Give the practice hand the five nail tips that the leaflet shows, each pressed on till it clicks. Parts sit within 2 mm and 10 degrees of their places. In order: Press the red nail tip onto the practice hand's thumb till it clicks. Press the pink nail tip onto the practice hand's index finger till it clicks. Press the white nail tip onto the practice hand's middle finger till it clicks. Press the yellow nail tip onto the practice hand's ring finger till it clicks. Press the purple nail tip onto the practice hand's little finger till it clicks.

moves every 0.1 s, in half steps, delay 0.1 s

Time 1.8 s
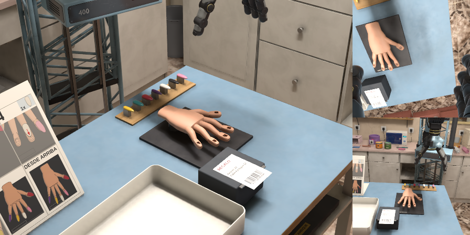C533 R533653596500600500584500554152t500408676i530590678m500590678r470590678e455533663

hold
Ri500503499r500503499
Ri500513494r500513494
Ri500520490r500520490
Ri500528482r500528482
Ri500522485r500522485
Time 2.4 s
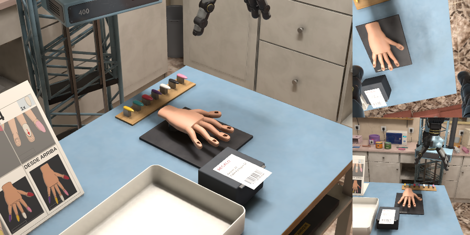C533 R533653596500600500584500554152t500408676i530605671m500590678r470605671e455533663

Ri500515489r500515489
Ri500507494r500507494
hold
Ri500501499r500501499
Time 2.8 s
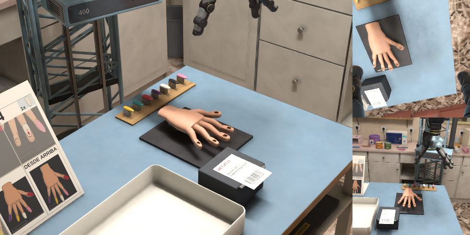C533 R533653596500600500584500554152t500407676i530623659m500590678r470623659e454533663

R496502501500504500500t500504500m500497500
R491504505500512500500t500507500m500493500
R481510507500526500500t500510500m500490500
R472516512500538500500t500511500m500490500
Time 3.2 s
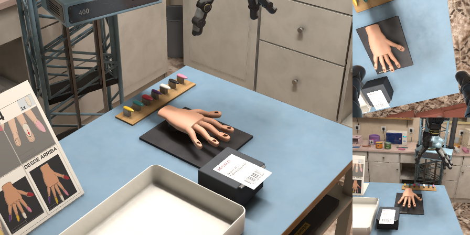C533 R532654597500600500586500551152t500411676i530622659m500587679r470622659e454533664

R461524517500550500500t500510499m500490499
R455526520500560500500t500508499m500489499
R453528522500566500500t500506499m500489499
R451528522500568498500t500506500m500490500
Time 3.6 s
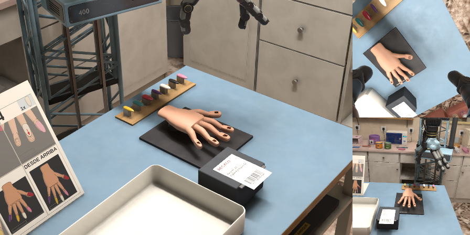C533 R524659600500600500599500512124t500424676i530623659m500571678r470623659e453531668

R451530522500568500500t500507500m500490500
R450530524500566500500t500508500m500489500
R453530522500566500500t500508500m500488500
R451530520500566500500t500509500m500488500
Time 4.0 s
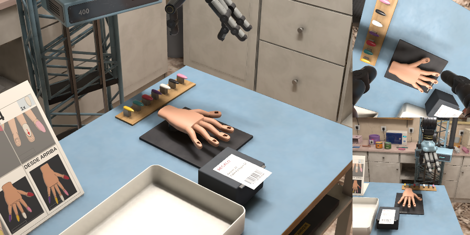C533 R514666605501600499593499463104t500431676i530623659m500559678r470623659e450529673

R451532522500566500500t500509500m500488500
R451532522500566500500t500509500m500488500
R451532522500566500500t500509500m500488500
R451532522500566500500t500509500m500488500
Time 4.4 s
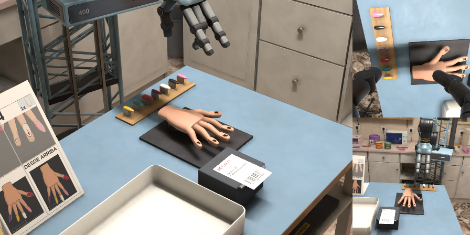C533 R504672609501600499564499424081t500440676i530623659m500545678r470623659e449527677

R453534522500566500500t500509500m500488500
R453534522500566500500t500509500m500488500
R453536522500566500500t500510500m500489500
R451536522498564502500t500511500m500489500
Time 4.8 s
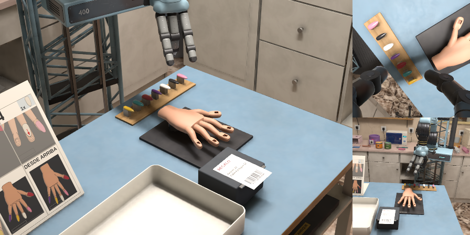C533 R494680614501600499521499402057t500450676i530623659m500531678r470623659e448526679

R453538522498564502500t500512500m500496500
R453538522500564500500t500512500m500496500
R453542520500564500500t500512500m500497500
R453544518500562502500t500512499
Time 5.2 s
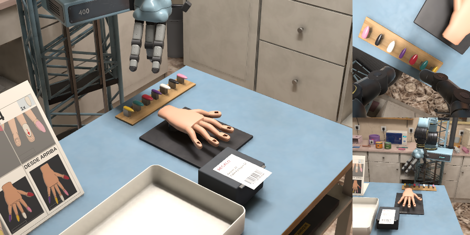C533 R483688618500600498474498403037t500463676i530623659m500523678r470623659e448526680

R461544519500554502500t500513499
R470542516498544500500t500504499i500501499m500494499r500501499
R479534509498528500500t500510496i500499501m500481493r500499501
R487524504500514502500t500501500i500502498m500500501r500502498
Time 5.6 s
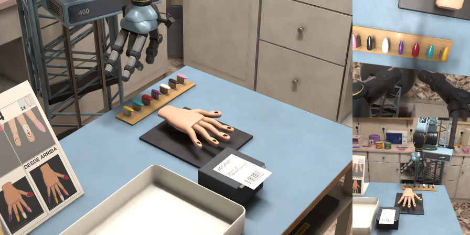C533 R476697622499600498441498419021t500474675i530622659m500519677r470622659e452528677

R496514501500506502500t500503501m500505502
R500508500
Ri500504497r500504497
hold
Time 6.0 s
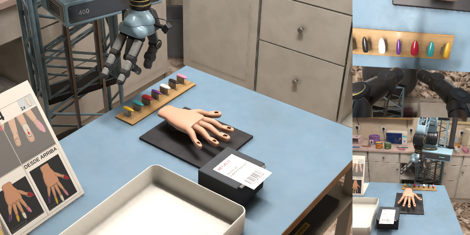C533 R475700622498600498437497422019t500477676i530622660m500519678r470622660e454529674

Ri500502498r500502498
hold
hold
R501504496
R503508492
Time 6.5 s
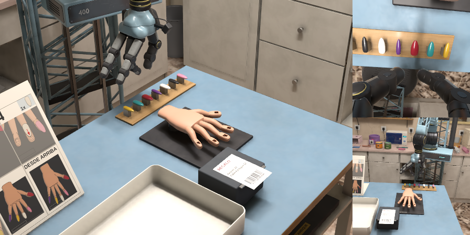C533 R475700622498600498437497422019t500477676i530625657m500520678r470625657e454529674

R506522485500502498500
R509538479500504498500
R507546479
R506546487500502500500
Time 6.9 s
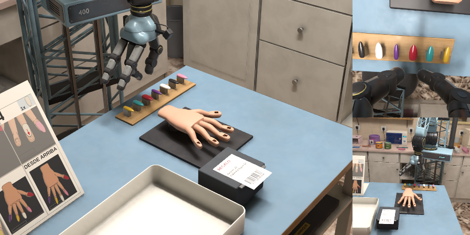C533 R476704619499600498436498423019t500477676i530625657m500520678r470625657e458532669

R503536496
R500524498
R500512498
R500506500
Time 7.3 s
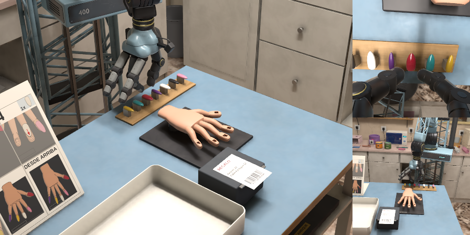C533 R477712617498600499436498423019t500477676i530625657m500520678r470625657e462537661

hold
hold
hold
R500506500
R500514500
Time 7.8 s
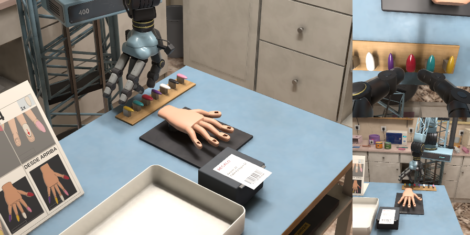C533 R477713617499600498436498423019t500477676i530625657m500520678r470625657e463537660

R500524500498502500500
R500528500
R498526500
R498520500
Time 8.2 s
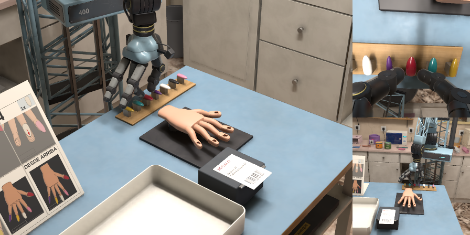C533 R477717617499600498435497424019t500477676i530625657m500520678r470625657e465540657

R498512500
R500506502
Rm500501500
hold
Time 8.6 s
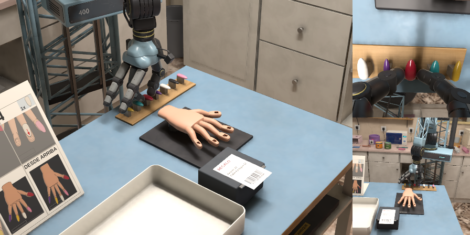C533 R477720617499600497435497424019t500477676i530625657m500520678r470625657e466541654

hold
Rt500503500m500497500
R500502500t500505500m500495500
hold
Rt500501500m500498500
Rt500503498i500497502m500494497r500497502
Rt500506497i500493506m500490495r500493506
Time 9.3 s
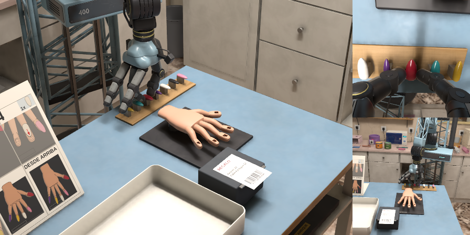C533 R477720617499600497435497424015t500479676i530624657m500518679r470624657e466542654

Rt500507497i500493506m500488495r500493506
Ri500492506r500492506
Rt500507498i500492506r500492506
Ri500492506r500492506
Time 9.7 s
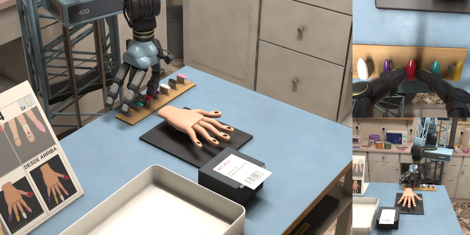C533 R477720617499600497435497424013t500480675i530616664m500517677r470616664e466542654

Ri500492505r500492505
R500496500i500492505r500492505
R500492500i500492505r500492505
R500488500i500492505r500492505
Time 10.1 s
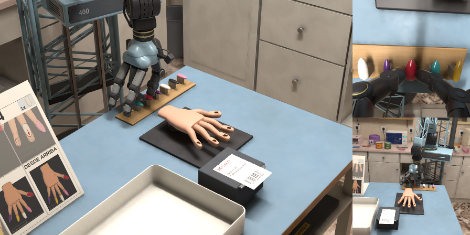C533 R477720617499600497435497424013t500480676i530606670m500517677r470606670e466541654

R500488500i500492504r500492504
R500490500
R500494500
Ri500497501r500497501
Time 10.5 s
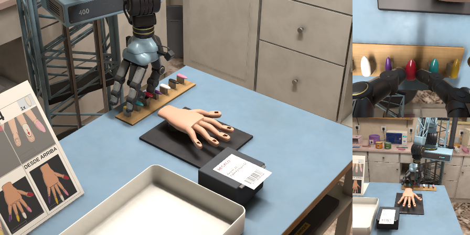C533 R477718617499600497435497424013t500480676i530597675m500517677r470597675e465540656

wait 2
R500486498
R503470496500498500500
R514448490500492500500
R527436479500486500500
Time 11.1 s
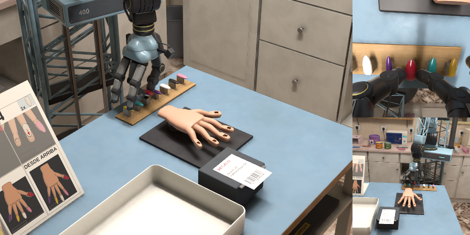C533 R477716617499600497435497424013t500480676i530595676m500517677r470595676e464538659

R552436463500476500500
R570446449502468500500
R583460441502462500500
R585474437500460500500
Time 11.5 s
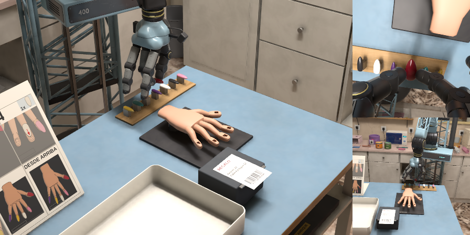C533 R487702610499600497449497414013t500480676i530595676m500517677r470595676e461534666

R586486435500458500500
R588494435500458500500
R588506435500460500500
R585516439500462500500
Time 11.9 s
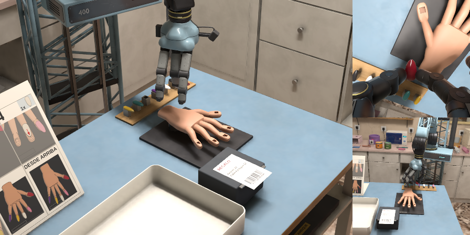C533 R505698596499600498476498403013t500480676i530595676m500517677r470595676e467539660

R570528449498468498500
R552534463498476498500
R527530479498486498500
R514522490
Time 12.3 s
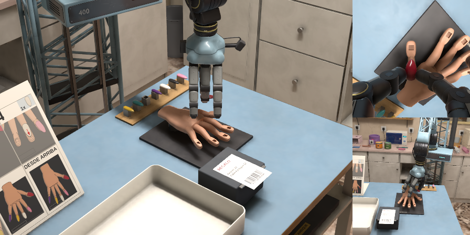C533 R519703586500600498500498400013t500480676i530595676m500517677r470595676e474548649

R503512496498498498500
hold
hold
hold
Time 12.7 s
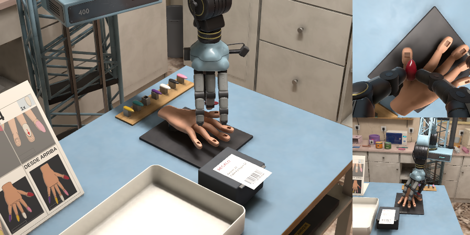C533 R521706584501600497503497400013t500480676i530595676m500517677r470595676e476550647

R506504503
R513508506
R521512509
R523514509m500490497
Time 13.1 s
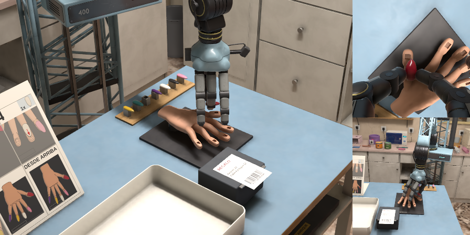C533 R522707585501600497503497400013t500480676i530595676m500517677r470595676e476550647

R519518507
R513520506
R506516503
R502512500500500500500
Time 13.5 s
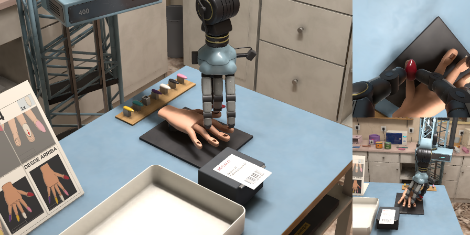C533 R526710586501600497503497400013t500480676i530595676m500517678r470595676e480553646

hold
hold
hold
hold
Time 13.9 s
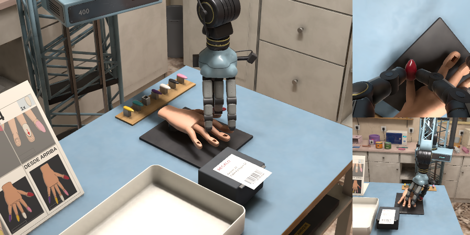C533 R527712586500600497503497400013t500480676i530595676m500517678r470595676e481554646

R498502500
hold
R498506502
R500508502
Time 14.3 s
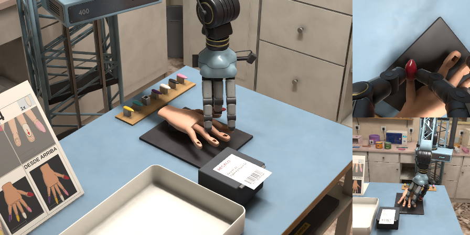C533 R526712586501600497503497400013t500480676i530595676m500517678r470595676e481554646

R500508500
R500508500t500504499i500501500m500493498r500501500
Ri500505498m500494498r500505498
Ri500508496r500508496
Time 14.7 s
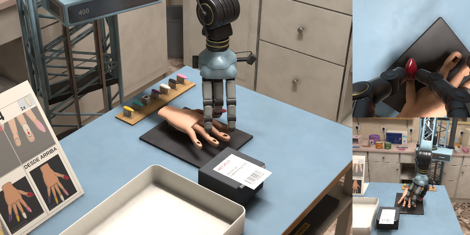C533 R527713586500600497503497400012t500481675i530596676m500517678r470596676e481554645

Ri500508495r500508496
Ri500507496r500507496
R500506500i500506497r500506497
Ri500507496r500506496
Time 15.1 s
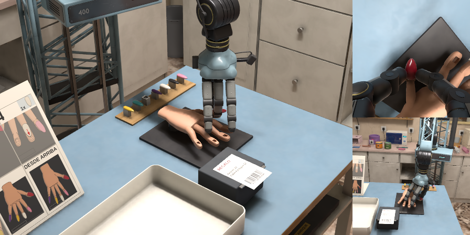C533 R527713586501600497503497400013t500481675i530605671m500517678r470605671e481554645

R500508502i500506496r500507496
R498510502i500506496r500506496
R498514500r500505497
R500516500i500503498m500493498
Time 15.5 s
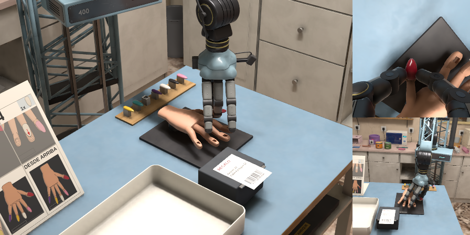C533 R526714586501600497503497400013t500481675i530612667m500517678r470613667e481555645

R500516500
R500516500t500505498m500492498r500502498
R500514500
Rt500504499i500499501m500493499r500501499
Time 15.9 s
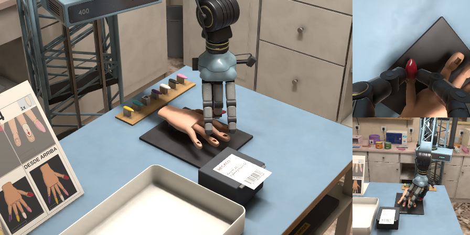C533 R526715586501600497503497400013t500481675i530614665m500517677r470615665e482555645

Ri500500501r500499501
hold
Ri500501499m500493498r500499501
Ri500503497
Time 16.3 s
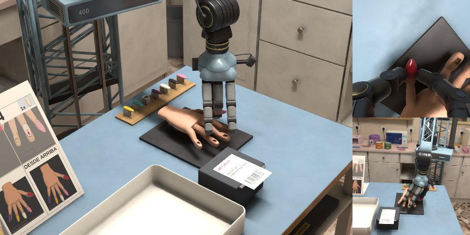C533 R526715586501600497503497400013t500480675i530615666m500517678r470615665e482555645

R500508502i500503497r500501499
R500502502i500499500
R500498500i500497502r500500499
R500494500i500496503r500498501
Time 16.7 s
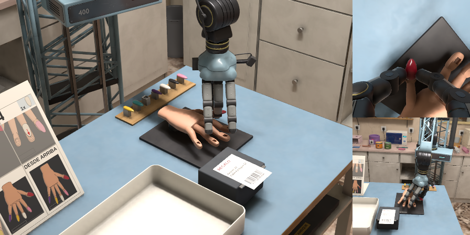C533 R526714586501600497503497400013t500481675i530615664m500517678r470615665e482555645

Rr500497502
R500496500i500497502r500497503
Rt500504498m500494498r500497502
Rt500504499i500497502r500497502
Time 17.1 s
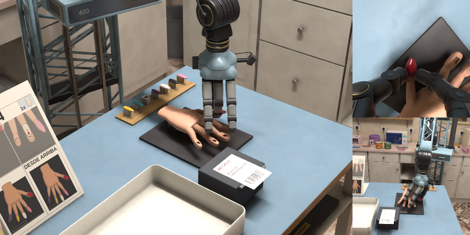C533 R527714586501600497503497400010t500482675i530612667m500515678r470613667e481555645

Rr500498501
Rr500498501
Rt500502499m500496499r500499501
Rt500501500m500499500r500501500
Rt500499500i500501499m500501500r500501499
hold
Rt500499500m500501500
hold
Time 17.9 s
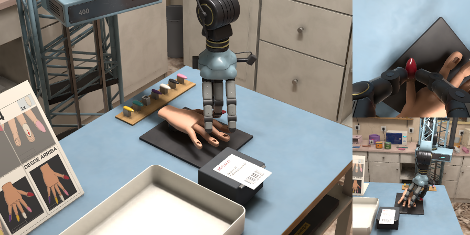C533 R527713586501600497503497400011t500482675i530610668m500516678r470610668e481555645

Rt500499500
R498498500
R498492500
R500482502
R499470506500496500500i500505497m500501500r500505497
R493456519500478500500t500499500i500509494r500509494
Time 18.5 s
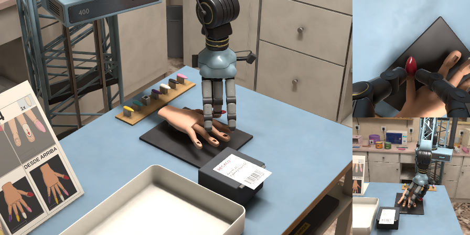C533 R526712587500600497503497400012t500481675i530610667m500517678r470610668e481554646

R485450534500460500500i500510493m500502500r500510492
R479456552500442500500i500509493r500509493
R475466565500428502500t500499500i500506495r500506495
R472476571502420502500r500504497e441464516
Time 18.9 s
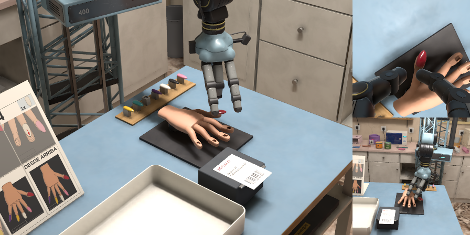C533 R524703593501600497528497404014t500480675i530620661m500518678r470620661e473546651

R472482573502418500500i500502498
R470490571502420500500r500501499
R472494573502420500500
R474498573502418500500
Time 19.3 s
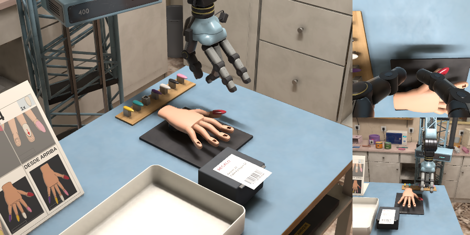C533 R518699608502600498577497436015t500480675i530624657m500519678r470624657e461539655

R472502571502418500500
R472506571502420500500
R472508573502420500500
R472512573500420500500
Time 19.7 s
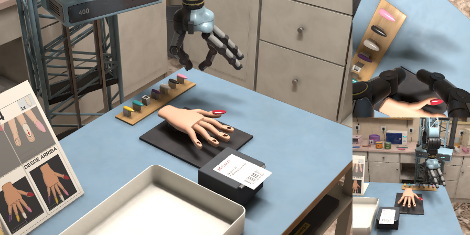C533 R512699623503600499600497491015t500480675i530624657m500519678r470624657e454535658

R472516571500420500500
R472526571502422502500
R473534567502424502500
R478538556502438500500
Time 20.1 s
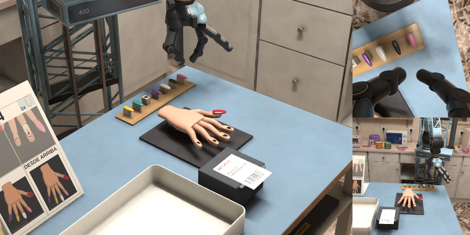C533 R507703638502600500588498547015t500480675i530624657m500519678r470624657e450534659

R486540543500454498500
R493534523500474500500
R496526512502488500500
R498514502
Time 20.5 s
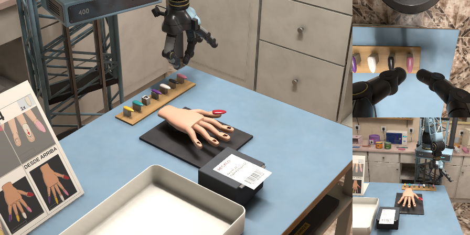C533 R503711648502600501566498576015t500480675i530624657m500519678r470624657e454537656

hold
hold
hold
R498508500
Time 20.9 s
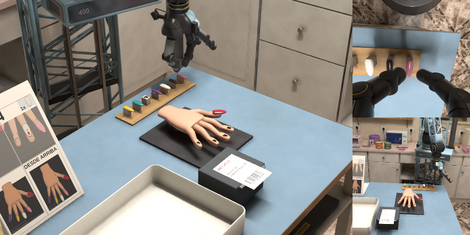C533 R503712648502600502564497576015t500480675i530624657m500519678r470624657e455538654

R498516500
R496524501
R496526501498500502500
R498524500
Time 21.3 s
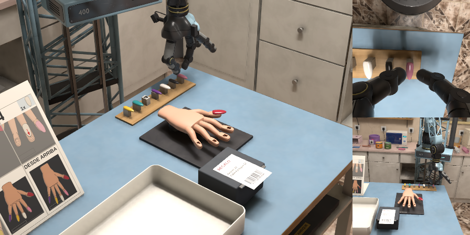C533 R503715648502600502565497576015t500480675i530624657m500519678r470624657e458539653

R500518500
R500512500
R498506500
hold
